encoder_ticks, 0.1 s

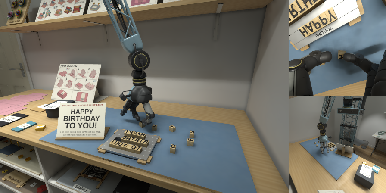R joints -19 71 -21 107 73 21 -112, 613 0 46, -4 -1 -100, 63 77 -3, 26, tips 0 -26 158, 30 123 159, 0 23 160, -30 125 157. Torso joints 805. Camera 16 -167 374, 92 22 -31, 23 -97 -3
1834,2852,1806,3266,2882,2285,770,26,0,-26,158,30,123,159,0,23,160,-30,125,157,805

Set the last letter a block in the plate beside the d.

1915,2811,1902,3266,2751,2199,841,26,0,-26,158,30,126,156,0,24,160,-30,124,157,805
